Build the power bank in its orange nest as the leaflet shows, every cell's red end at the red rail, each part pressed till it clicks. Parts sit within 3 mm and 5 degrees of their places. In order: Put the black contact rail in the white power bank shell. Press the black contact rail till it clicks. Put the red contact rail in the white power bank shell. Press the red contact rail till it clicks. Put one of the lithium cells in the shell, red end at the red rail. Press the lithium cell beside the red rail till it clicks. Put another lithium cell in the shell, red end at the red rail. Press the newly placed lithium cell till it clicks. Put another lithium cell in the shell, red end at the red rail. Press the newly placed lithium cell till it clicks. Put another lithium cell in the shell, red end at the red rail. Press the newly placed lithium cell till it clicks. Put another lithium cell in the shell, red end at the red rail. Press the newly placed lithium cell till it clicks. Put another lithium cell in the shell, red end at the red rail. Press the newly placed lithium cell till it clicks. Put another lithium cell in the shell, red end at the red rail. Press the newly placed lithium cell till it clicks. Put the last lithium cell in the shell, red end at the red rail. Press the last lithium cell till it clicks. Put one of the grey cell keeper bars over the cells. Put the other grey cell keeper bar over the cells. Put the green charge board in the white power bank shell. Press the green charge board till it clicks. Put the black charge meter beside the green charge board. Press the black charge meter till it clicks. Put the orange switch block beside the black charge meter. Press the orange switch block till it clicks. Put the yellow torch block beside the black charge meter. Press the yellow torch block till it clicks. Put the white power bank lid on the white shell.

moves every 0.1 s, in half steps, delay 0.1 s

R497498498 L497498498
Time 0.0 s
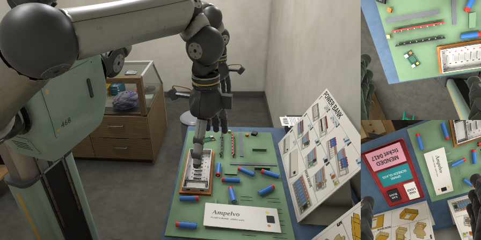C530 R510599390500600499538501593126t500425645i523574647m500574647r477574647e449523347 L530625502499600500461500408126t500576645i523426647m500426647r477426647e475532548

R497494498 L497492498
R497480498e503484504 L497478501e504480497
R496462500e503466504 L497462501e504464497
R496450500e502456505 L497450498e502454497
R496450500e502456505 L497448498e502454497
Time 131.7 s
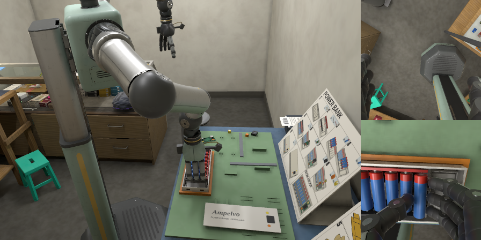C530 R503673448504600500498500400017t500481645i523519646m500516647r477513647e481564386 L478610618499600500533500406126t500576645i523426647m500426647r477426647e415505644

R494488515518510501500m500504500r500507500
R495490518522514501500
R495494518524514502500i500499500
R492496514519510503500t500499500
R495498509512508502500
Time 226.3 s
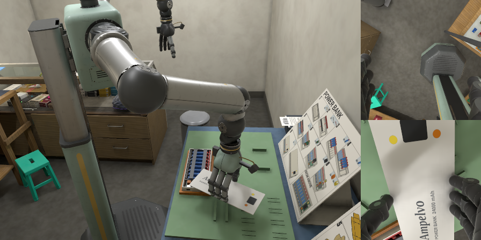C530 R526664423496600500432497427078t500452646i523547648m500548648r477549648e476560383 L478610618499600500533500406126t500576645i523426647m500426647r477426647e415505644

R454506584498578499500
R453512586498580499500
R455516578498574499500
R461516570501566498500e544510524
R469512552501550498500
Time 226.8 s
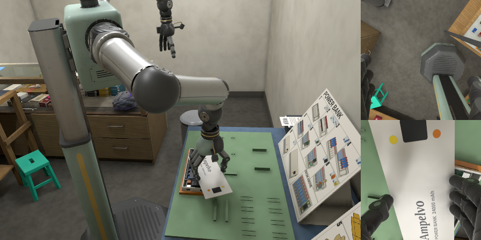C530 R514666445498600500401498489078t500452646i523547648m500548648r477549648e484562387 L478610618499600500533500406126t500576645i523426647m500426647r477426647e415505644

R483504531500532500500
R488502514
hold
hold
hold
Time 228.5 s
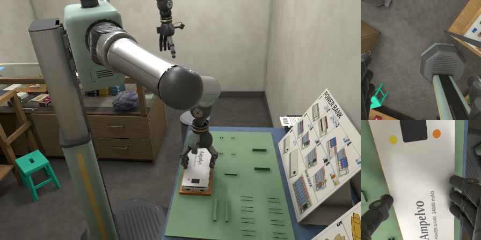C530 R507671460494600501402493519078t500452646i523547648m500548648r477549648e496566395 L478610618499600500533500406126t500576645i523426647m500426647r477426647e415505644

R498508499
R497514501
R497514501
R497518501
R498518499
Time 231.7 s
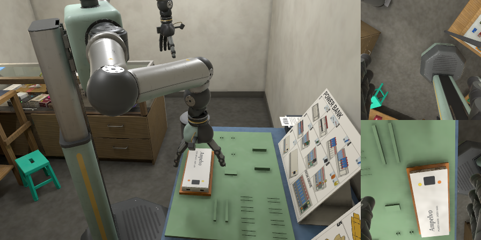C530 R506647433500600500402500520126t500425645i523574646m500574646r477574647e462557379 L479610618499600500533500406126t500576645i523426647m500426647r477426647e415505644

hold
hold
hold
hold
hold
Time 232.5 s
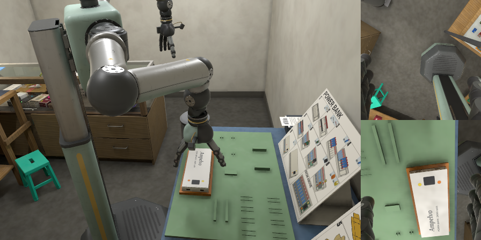C530 R506647433500600500402500520126t500424645i523574646m500574646r477574647e462557379 L478610618499600500533500406126t500576645i523426647m500426647r477426647e415505644

done
